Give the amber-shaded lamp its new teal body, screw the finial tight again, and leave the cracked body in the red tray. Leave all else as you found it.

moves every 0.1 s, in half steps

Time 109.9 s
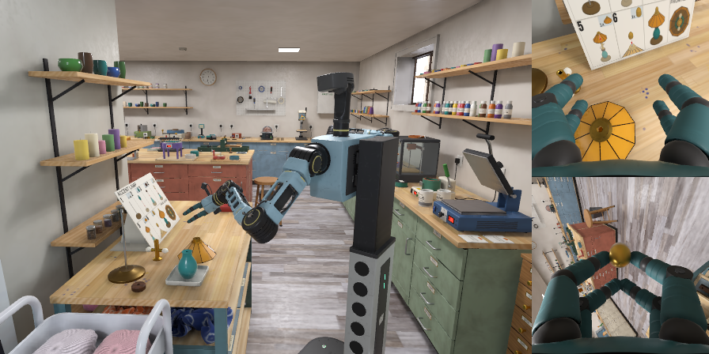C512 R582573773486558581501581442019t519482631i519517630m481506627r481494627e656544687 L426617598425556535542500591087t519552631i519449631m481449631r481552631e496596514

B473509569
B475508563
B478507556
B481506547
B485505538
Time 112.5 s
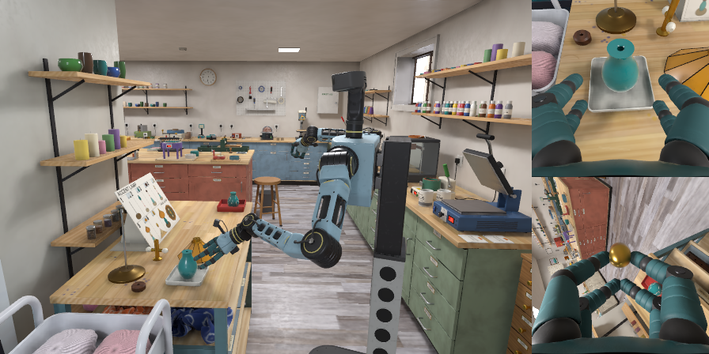C512 R544573755466558575515581444019t519482631i519517630m481506627r481494627e635544690 L445637543419557511514500599087t519552631i519449631m481449631r481552631e540601479

hold
hold
L492506499
L481512501
L461526503
L447536505
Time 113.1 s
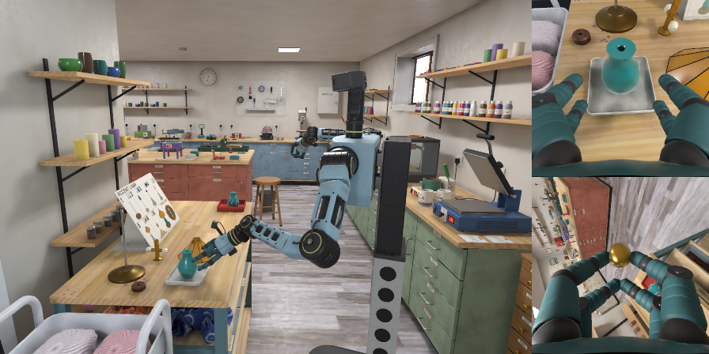C512 R544573755466558575515581444019t519482631i519517630m481506627r481494627e635544690 L442639543419558511513500599087t519552631i519449631m481449631r481552631e539602481

L441540507e468514537
L443540506t500494500i500505500m500506500r500495500e466512536
L453532503501500502500t500488500i500511500m500512500r500489500e472508530
L465524503t500488500i500511500r500489500
L481512501t500488500i500511500m500511500r500489500
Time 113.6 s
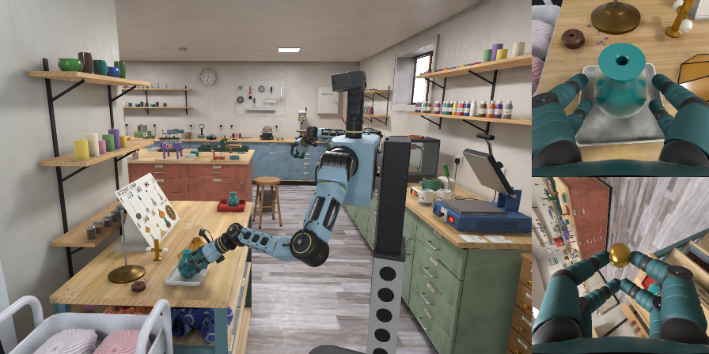C512 R543573755466558574515581444019t519482631i519517630m481506627r481494627e635544690 L431647544419557511513500599070t519542631i519456631m481457631r481544631e532605488

Lt500494500i500511500m500510500r500489500
Lt500495500i500504500m500505500r500495500
Lt499500500i500505500m500500499r500500499
Lt500497499m500504499r500496499
Lt500492499i500512498m500513498r500487498
Lt500487498i500519496m500521497r500479497
Lt500486498i500520495m500522496r500478496
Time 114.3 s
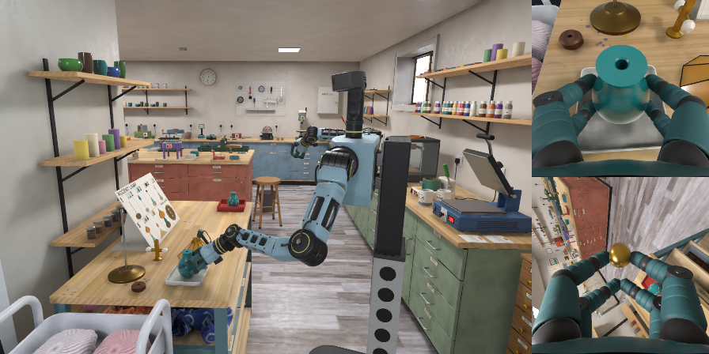C512 R544573755466558574515581444019t519482631i519517630m481506627r481494627e635544690 L430647545419557511513500599053t519535631i519466631m481464631r481537631e532605489

L500494497i500519496
L500482497
L499456498500500500500
L496422498
L488394501500502500500e471470479
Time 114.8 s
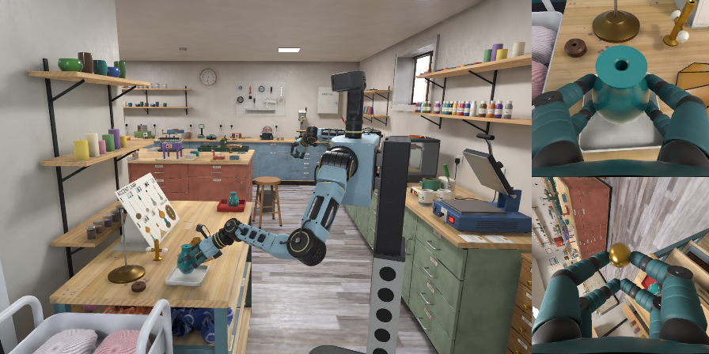C512 R543573755466558575515581444019t519482631i519517630m481506627r481494627e635544690 L429640544419557511513500599052t519535631i519466631m481464631r481537631e531603487

L480372502e457462481
L470362502500504500500e448460488
L465358503e446460496
L463358504500504500500e443460503
L462358502501504502500e441460510
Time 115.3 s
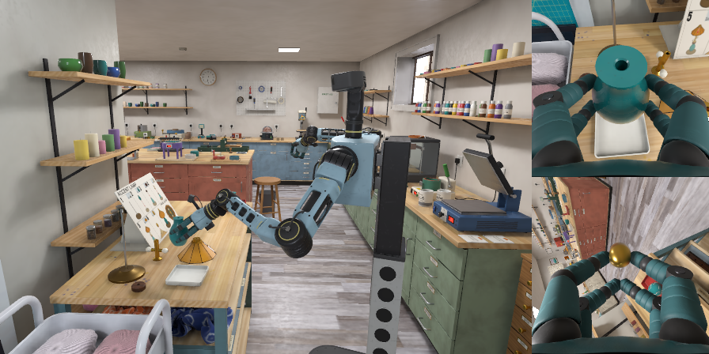C512 R543573755466558575515581444019t519482631i519517630m481506627r481494627e635544690 L422612545419558512515500599052t519535631i519466631m481464631r481537631e521596485

L463358504501504502500e441460517
L462358502501504502500e440458523
L465364503500504500500e441458527
L468372503500504500500e443458530
L474392501501504502500e454462528
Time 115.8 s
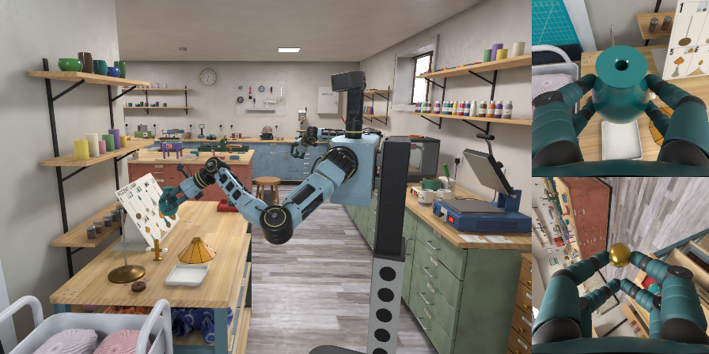C512 R543573755466558575515581444019t519482631i519517630m481506627r481494627e635544690 L415587546420558514518500598052t519535631i519466631m481464631r481537631e509587489

L481418501
L490448500
L496472498
hold
hold
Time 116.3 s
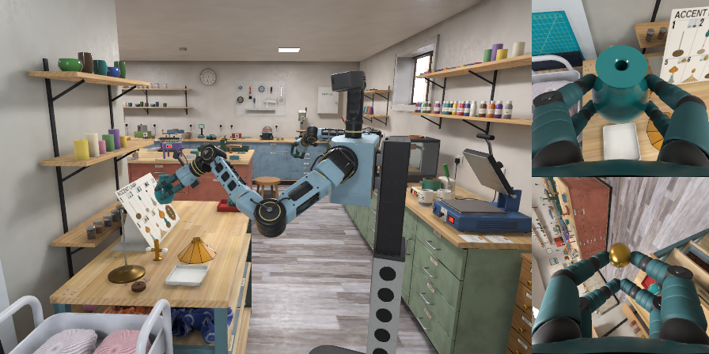C512 R543573755466558575515581444019t519482631i519517630m481506627r481494627e635544690 L412576547420558516519500598052t519535631i519466631m481464631r481537631e504583492

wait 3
L504496499
hold
hold
B503502499
B511509496
B523518492
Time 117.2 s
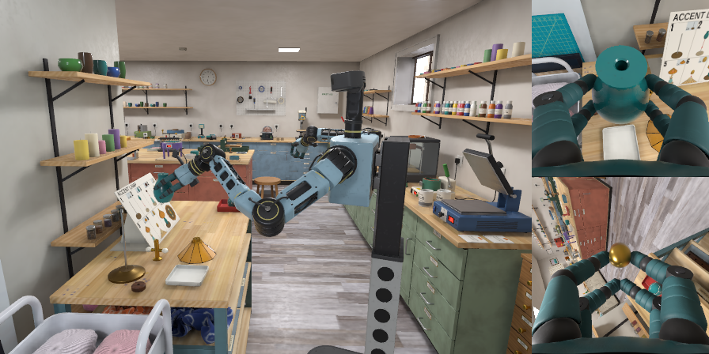C512 R543573754467558575514581444019t519482631i519517630m481506627r481494627e634544689 L410575548419557516520500598052t519535631i519466631m481464631r481537631e502583492

L494504495 B534526489
B542532486
B546535485
B546534485
B541531486
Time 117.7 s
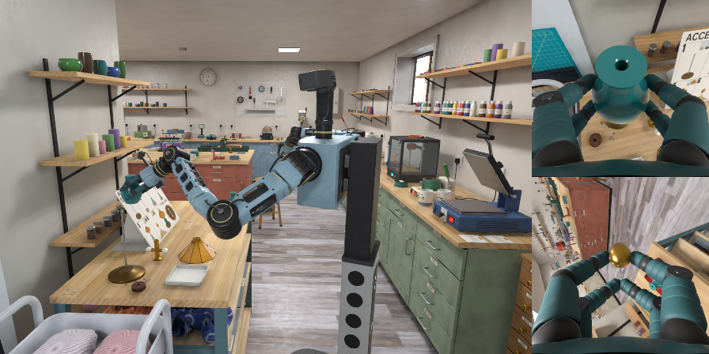C512 R522573749471558576512581443019t519482631i519517630m481506627r481494627e613544680 L379577549421558521525499597052t519535631i519466631m481464631r481537631e472583490

B532525489
B521516493
hold
hold
hold
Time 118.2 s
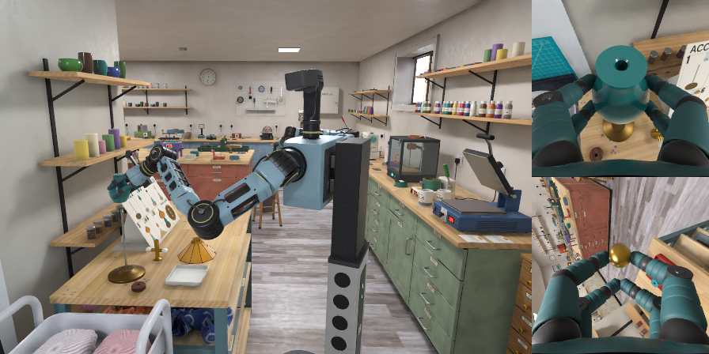C512 R518573747472557577511582443019t519482631i519517630m481506627r481494627e605544676 L371576550421557522526500596052t519535631i519466631m481464631r481537631e459583489

hold
hold
L495502496
hold
Ri501476489
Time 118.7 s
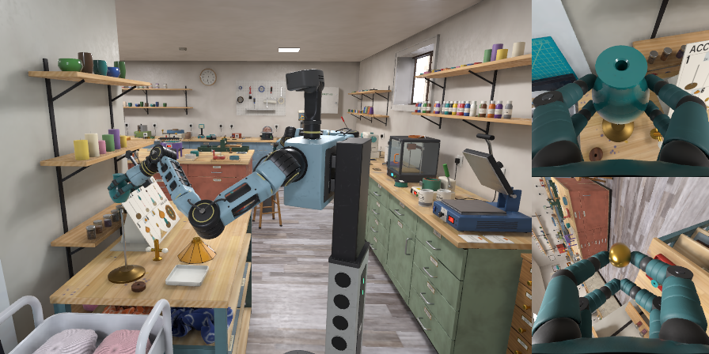C512 R517573748472558577511581443019t519482631i519517630m481506627r481494627e604544676 L370577551421558522526500596052t519535631i519466631m481464631r481537631e459583489

Ri501476489
Ri501476489
Ri501476489
Ri501476489
Ri501476489
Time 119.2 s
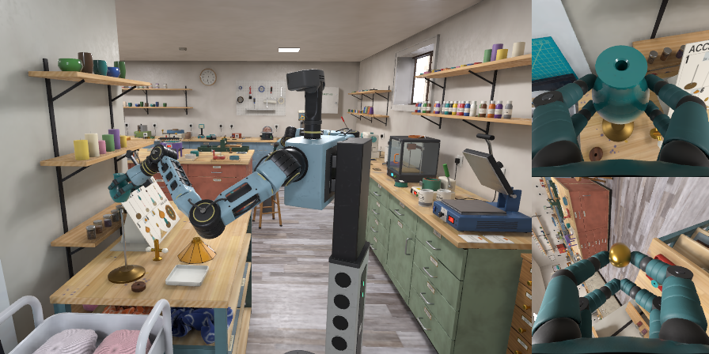C512 R518573748472558577511581443019t519482631i519517630m481506627r481494627e604544676 L371577551421557522526500596052t519535631i519466631m481464631r481537631e459583489

Ri501476489 L505496497
Ri501476489 L506504491
Ri501476489 L506514488500502500500
Ri501476489 L504522488
Ri501476489 L503526490
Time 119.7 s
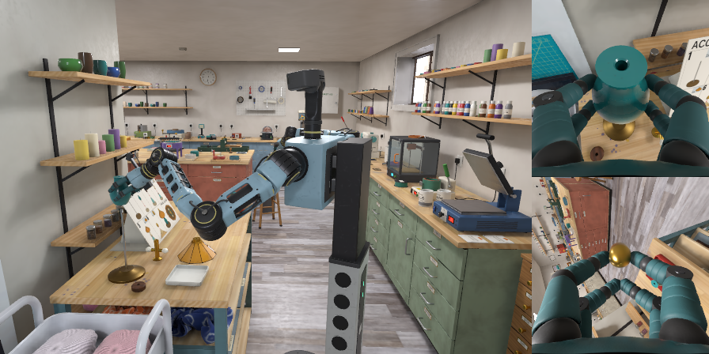C512 R518573748472558577511581443019t519482631i519517630m481506627r481494627e604544676 L371579549421558522527500596052t519535631i519466631m481464631r481537631e460584488

Ri501476489 L503518493
Ri501476489
Ri501476489
Ri501476489
Ri501476489
Ri502476489
Ri502476489 L504498499
Ri502476489 L506500498
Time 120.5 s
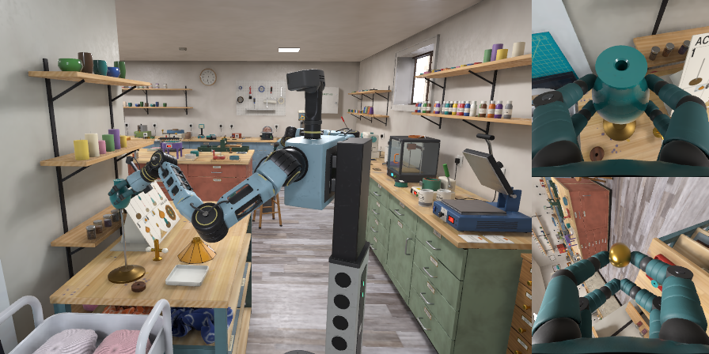C512 R518573748472558577511581443019t519482631i519517630m481506627r481494627e604544676 L371582549421558522527500596052t519535631i519466631m481464631r481537631e461585487

Ri502476489 L507502500
Ri502476489 L506504498
Ri502476489 L503506498
Ri502476489 L503508498
Ri502476489 L503508498
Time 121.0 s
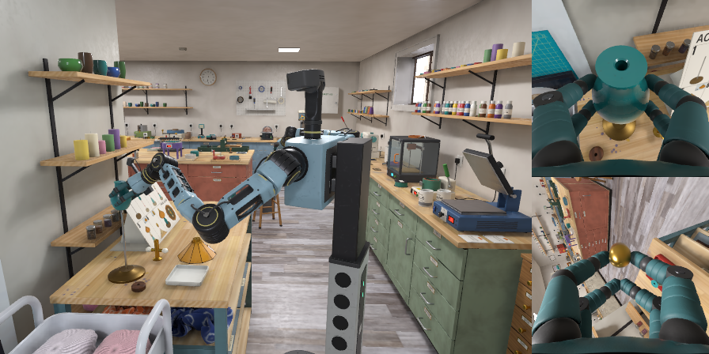C512 R518573748472558577511581443019t519482631i519517630m481506627r481494627e604544676 L372583549421558522527500596052t519535631i519466631m481464631r481537631e462586486

Ri502476489 L503508498
Ri502476489 L503508498
Ri502476489 L503510498
Ri502476489 L503494498
Ri502476489
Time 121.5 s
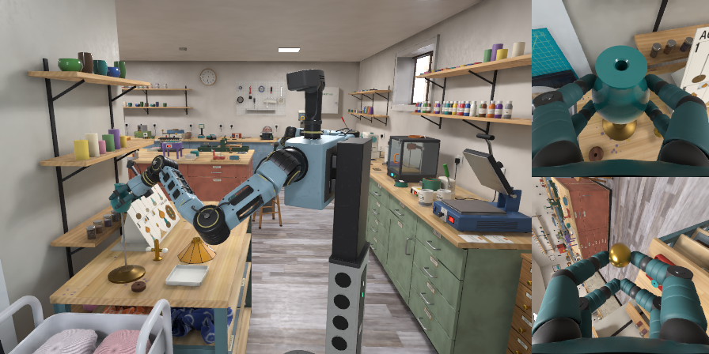C512 R518573748472558577511581443019t519482631i519517630m481506627r481494627e604544676 L372585549421558522527500596052t519534631i519466631m481464631r481537631e462586486

Ri502476489
Ri502476489
Ri502476489
Ri502476489
Ri502476489 L503494500
Ri502476489 L503490500
Ri502476489 L504486499
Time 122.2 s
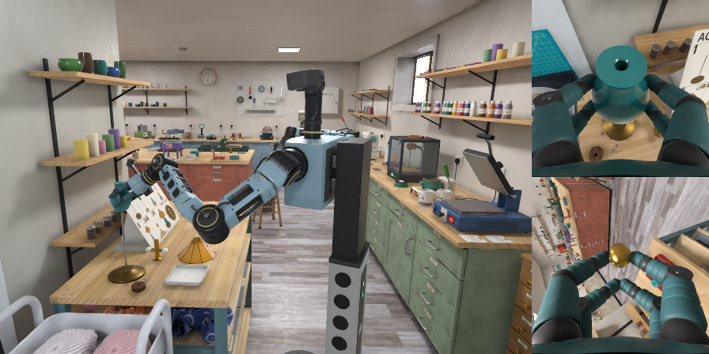C512 R518573748472558577511581443019t519482631i519517630m481506627r481494627e604544676 L372584549421558522527500596052t519534631i519466631m481464631r481537631e462586486

Ri502476489
Ri502476489 L503490498
Ri502476489
Rt499514495i502476489
Ri502476489
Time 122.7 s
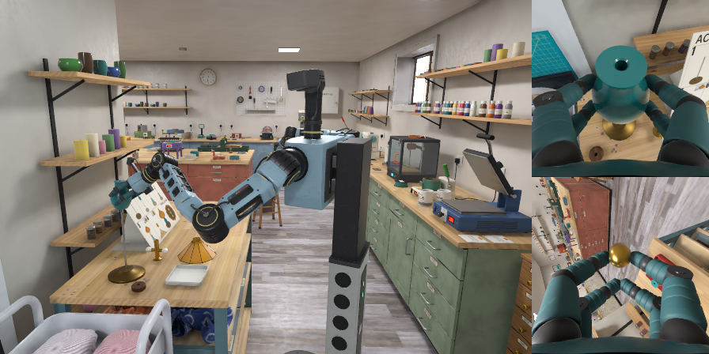C512 R518573748472558577511581443019t519482631i519517630m481506627r481494627e604544676 L372583549421558522527500596052t519534631i519466631m481464631r481537631e462586487

Ri502476489
Ri502476489
Ri502476489 L503498498
Ri502476489 L500498497
Ri502476489 L498498497
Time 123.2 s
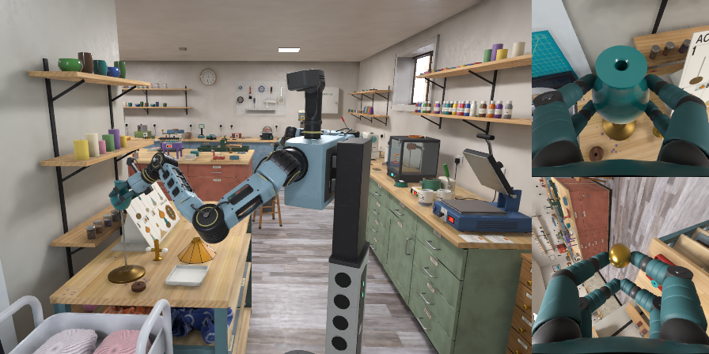C512 R518573748472558577511581443019t518482631i519517630m481506627r481494627e604544676 L371583549421558522527500596052t519534631i519466631m481464631r481537631e462586487

Ri502476489
Ri501476489
Ri501476489
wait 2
L503498498
L503502498
L503504498
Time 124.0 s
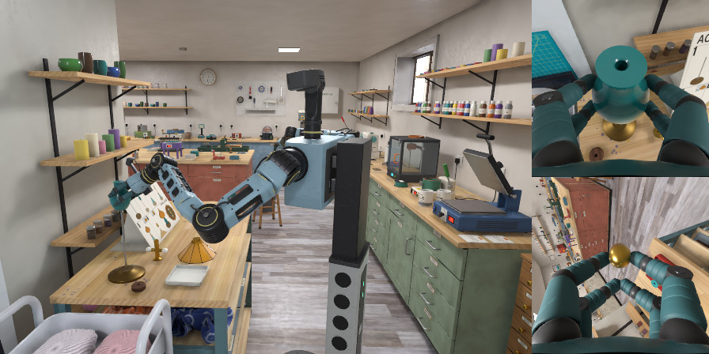C512 R518573748472558577511581443019t518482631i519517630m481506627r481494627e604544676 L371583549421558522527500596052t519534631i519466631m481464631r481537631e461586487

L503506498
L503508498
L503510498
L503496498
L502490499
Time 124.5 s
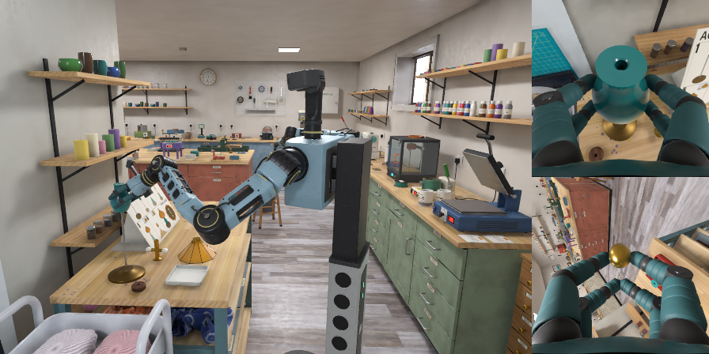C512 R518573748472558577511581443019t518482631i519517630m481506627r481494627e604544676 L371585549421558522527500596052t519534631i519466631m481464631r481537631e462587487

hold
hold
hold
hold
L502492499
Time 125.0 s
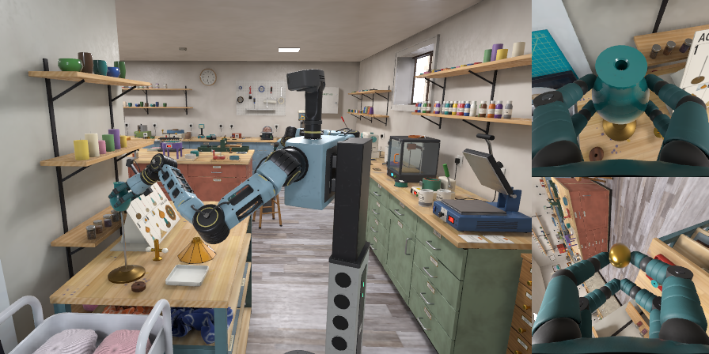C512 R518573748472558577511581443019t518482631i519517630m481506627r481494627e604544676 L371584549421558522527500596052t519534631i519466631m481464631r481537631e462586487

L502488499
L506488498
L510492498
L512494496
hold
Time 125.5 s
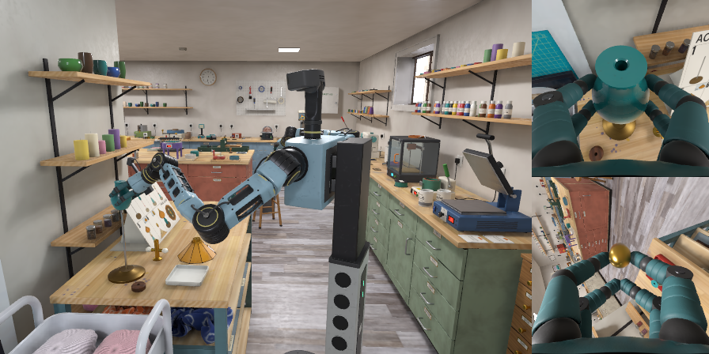C512 R518573748472558577511581443019t518482631i519517630m481506627r481494627e604544676 L372583549421558522527500596052t519534631i519466631m481464631r481537631e462586487

hold
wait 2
L503500498
L503504498
L503508498
L503508498
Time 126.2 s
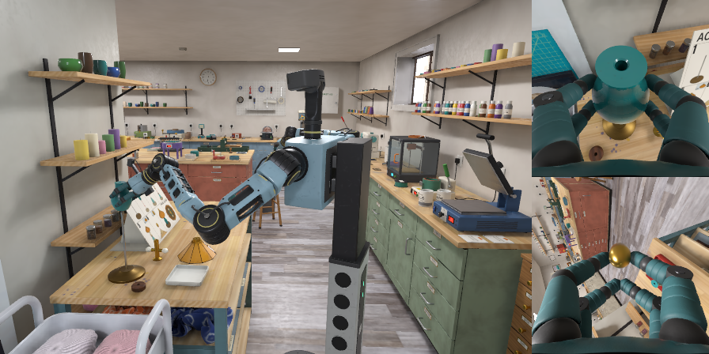C512 R518573748472558577511581443019t518482631i519517630m481506627r481494627e604544676 L372584549421557522527500596052t519534631i519466631m481464631r481537631e462586486

L503508498
L503496498
hold
L504490499
Rt501514495i499476489
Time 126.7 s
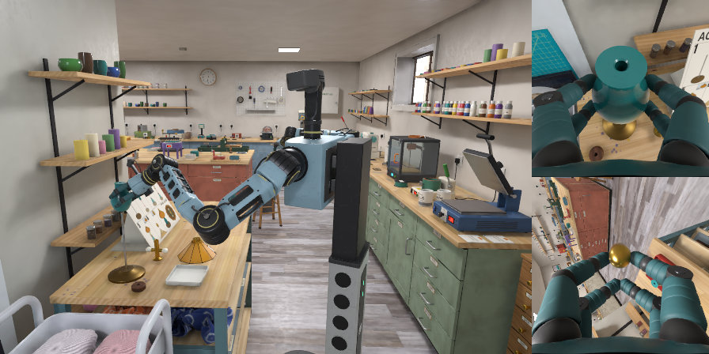C512 R518573748472558577511581443019t518482631i519517630m481506627r481494627e604544676 L372584549421558522527500596052t519534631i519466631m481464631r481536631e462587486

Ri499476489
Ri498476489
Ri498476489
Ri498476489 L504492499
Ri498476489 L504488499
